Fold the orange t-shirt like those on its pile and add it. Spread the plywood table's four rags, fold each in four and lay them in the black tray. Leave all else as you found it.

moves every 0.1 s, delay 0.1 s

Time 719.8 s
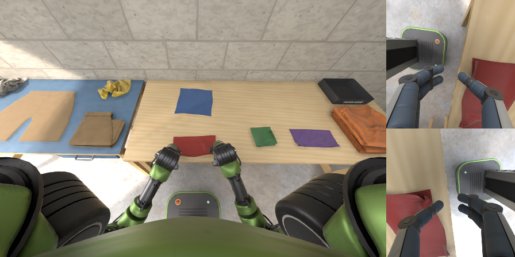C558 R533678311500600494497494400027t500478646i512521646m488521646e566653223 L476679307500600495497505600027t500522645i512479646m488479646e432652225 E500558

hold
L501500500
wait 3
R499497507501500500500 L499497508
R498493516t500499500i500501500m500501500 L497494518501500500500t500501500i500499500m500499500
R496489529502500500500 L495490532502499500500
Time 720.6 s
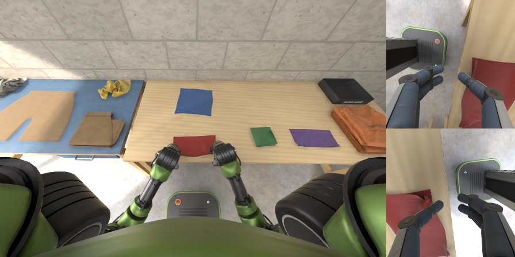C558 R533678312500600495497495400027t500478646i512521646m488521647e565653225 L476678308500600495497505600027t500522645i512479646m488479646e433653227 E500558

R495487539t500498500i500502500m500502500 L494487544t500502500i500498500m500498500
R494486546502500500500 L494485552502499500500
R494486549502500500500t500498500i500502500m500502500 L494486556t500502500i500498500m500498500
R494487551502499500500 L494487557502500500500
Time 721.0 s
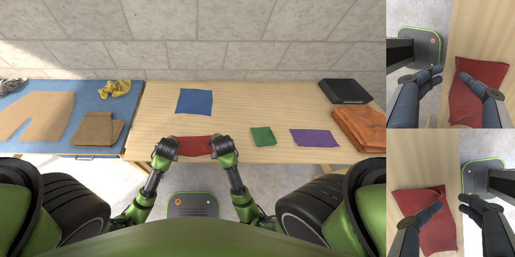C558 R532675322500600496497496400030t500476646i512523646m488523647e561655234 L475675319500600496496504600030t500524645i512477647m488477646e440655234 E500558

R495489552502499500500t500498500i500502500m500502500 L493489557503499500500t500502500i500498500m500498500
R495491553503499500500i500501500m500501500 L494490557t500501500
R495493553i500501500m500501500 L494492557503499500500t500501500
R495495554i500501500 L495495558i500499500m500499500
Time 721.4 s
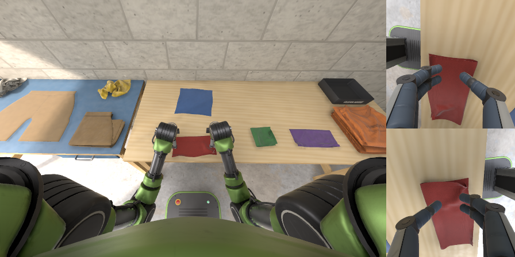C558 R530672338500600498498498400034t500474646i512525646m488525647e554656249 L473672337500600498495502600033t500526645i512475647m488475647e447656249 E500558

R495497555t500499500m500501500 L495497558t500501500i500499500m500499500
R495498555500500500500i500501500m500501500 L495499559500500500500m500499500
R495500555t500499500i500501500m500502500 L496500559t500501500i500499500m500499500
R496501556499500500500i500501500m500501500 L496501558499500500500t500501500i500499500m500499500
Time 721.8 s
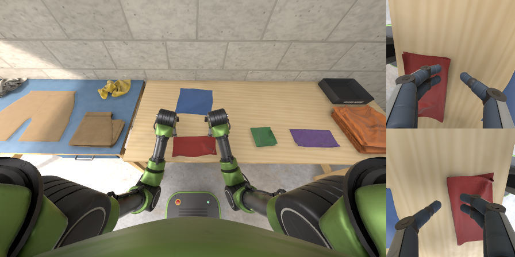C558 R528671357500600499498499400036t500473646i512526646m488526647e549652268 L471671358500600499495501600035t500527645i512474647m488474647e452653268 E500558

R496502557499500500500t500499500i500501500m500501500 L496501558499501500500t500501500i500499500m500499500
R496502557499500500500i500501500 L496502558499501500500t500501500i500499500m500499500
R496503557499500500500t500499500i500501500m500501500 L497504558499500500500t500501500i500499500m500499500
R497505557499500500500i500501500 L497505558499500500500i500499500m500499500
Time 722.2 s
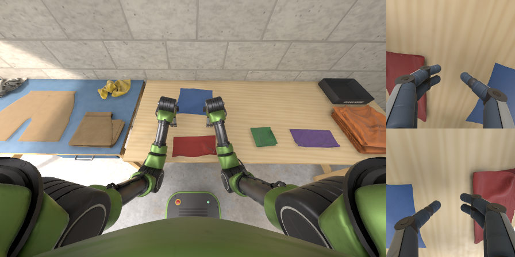C558 R527671373500600497498497400037t500472646i512526647m488527647e547648280 L470672374500600497496503600037t500528645i512473647m488474647e454649280 E500558

R497506556499500500500 L498506556499500500500
R498506548 L498506549
R498505538 L498505538
R499503523 L499503523
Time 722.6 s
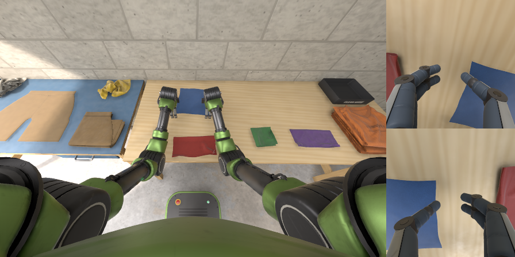C558 R526674390500600495498495400039t500472646i512527647m488527647e544640294 L470674392500600495496505600039t500528645i512473647m488473647e455641295 E500558

hold
hold
R500499500500500500500
L500499500500500500500
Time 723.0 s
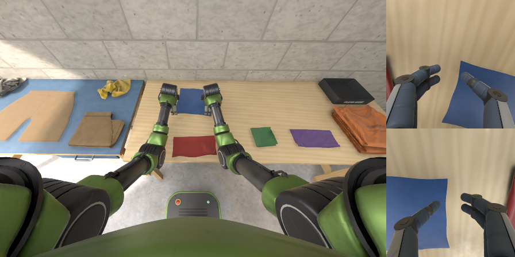C558 R526674396500600495498495400039t500472646i512527647m488527647e544637299 L469675398500600495496505600039t500528645i512473647m488473647e455637299 E500558

hold
hold
hold
hold
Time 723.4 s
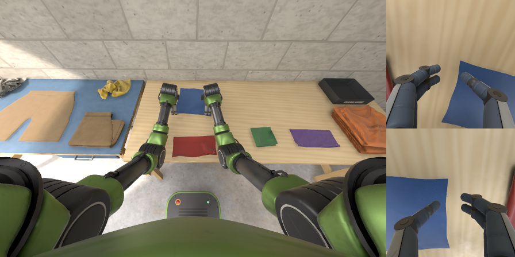C558 R526675397500600495498495400039t500472646i512527647m488527647e544637299 L469675398500600495496505600039t500528645i512473647m488473647e455637300 E500558

L500499498
hold
R500499499 L500499498
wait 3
B504500499
B512501498
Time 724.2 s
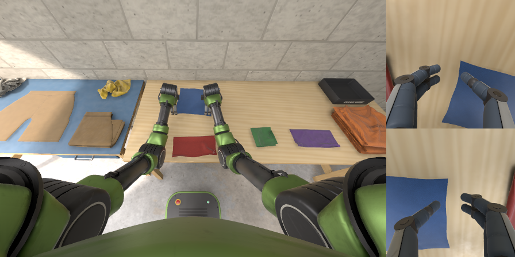C558 R526674397500600495498495400039t500472646i512527647m488527647e544637299 L469675398500600495496505600039t500528645i512473647m488473647e455637299 E500558

B521502496
R500501502 B529503495
B536504493
B542505492
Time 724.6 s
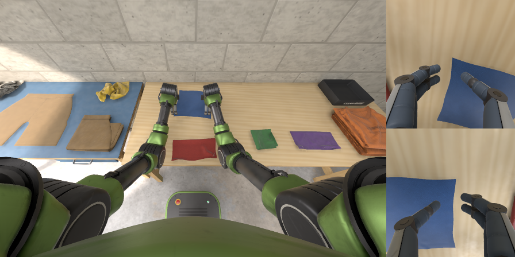C558 R526674398500600495498495400039t500472646i512527647m488527647e543637301 L469674399500600495496505600039t500528645i512473647m488473647e455637301 E500558

B546505491
B550505491
R500499498 B552505491
B552505491
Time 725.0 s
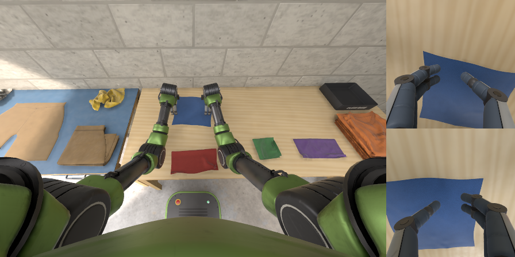C558 R526674397500600495498495400039t500472646i512527647m488527647e544637300 L469675398500600495496505600039t500528645i512473647m488473647e456637300 E500558

B551505490
B549505490
B546504491
B541504493
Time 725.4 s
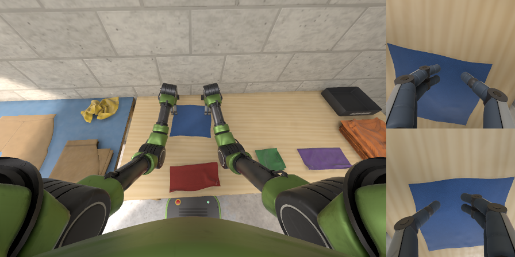C558 R526674396500600495498495400039t500472646i512527647m488527647e544637299 L469675397500600495496505600039t500528645i512473647m488473647e455637299 E500558

B534504494
B526503495
B519502496
B511501498
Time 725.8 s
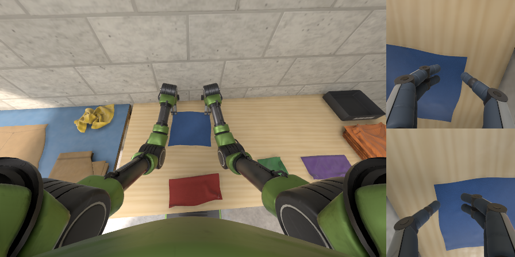C558 R526675396500600494498494400039t500472646i512527647m488527647e544637298 L469675397500600495496505600039t500528645i512473647m488473647e456637298 E500558

hold
hold
hold
hold
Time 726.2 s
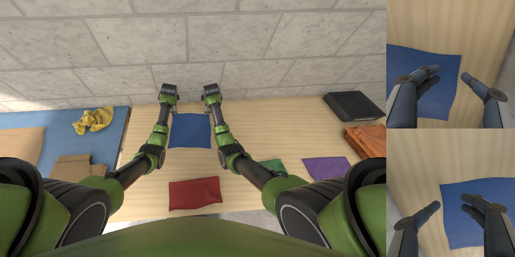C558 R526674396500600495498495400039t500472646i512527647m488527647e544637298 L469675397500600495496505600039t500528645i512473647m488473647e455638299 E500558

hold
R500503501 L500503501
R500505500 L500505500
R499509499 L499509499499500500500
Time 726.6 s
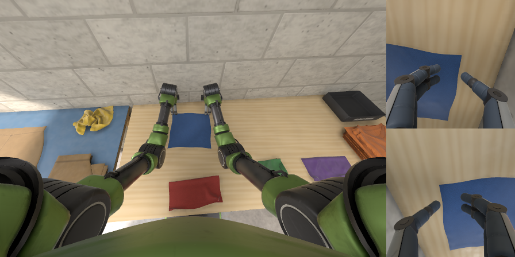C558 R526675396500600495498495400039t500472646i512527647m488527647e544637299 L469675398500600495496505600039t500528645i512473647m488473647e455637299 E500558

R499513500 L499513500
R498516501 L499516501
R499518502 L499517502499500500500
R499518502499500500500 L499517502
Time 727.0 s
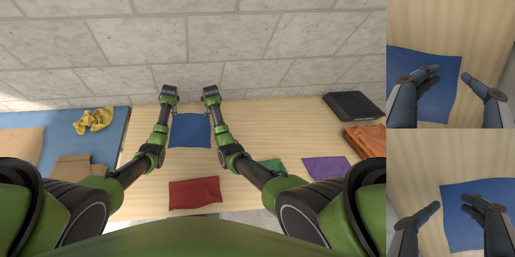C558 R525678397500600495498495400039t500472646i512527647m488527647e544637299 L469678398500600494496506600039t500528645i512473647m488473647e455637300 E500558

R499518501 L499517501499500500500
R499517500 L499517500499500500500
R500517500 L499517500
R500515499 L500514500
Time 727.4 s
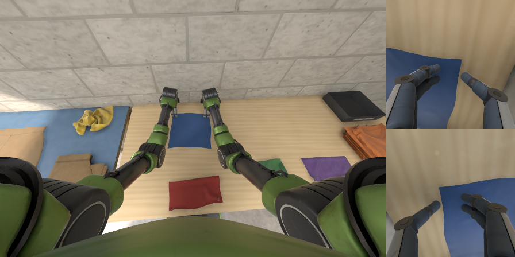C558 R525685398500600494498494400039t500472646i512527647m488527647e543637299 L469685399500600492496508600039t500528645i512473647m488473647e455637300 E500558

R500512499 L500511499
R500507499 L500507499
Rt500499500
L500504498499500500500
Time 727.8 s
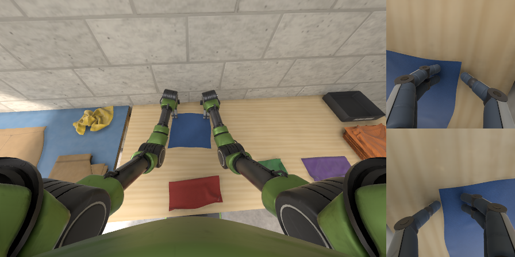C558 R525688398500600494498494400038t500472645i512527647m488527647e543637299 L469688399500600493496507600038t500528645i512473647m488473647e455637301 E500558

Rt500498500 Lt500501501
hold
Lt500502501
Rt500498501m500499500 L500504498t500501501i500501500m500501500
Rt500502500i500497499m500497499 Lt500500501
R500504497t500507499i500493499m500493499 L500504497499500500500t500498501i500503500m500503500
Rt500514496i500488497m500488497 Lt500496499i500504499m500504499
